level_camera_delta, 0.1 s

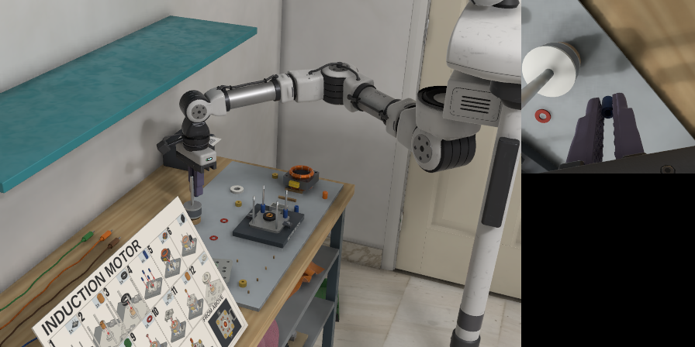R -144 844 1548, -1 100 0, -63 0 77, 11. Base. Camera 1733, 1 46 89, 100 -2 0

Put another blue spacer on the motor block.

R524475483499520500497 B500500500
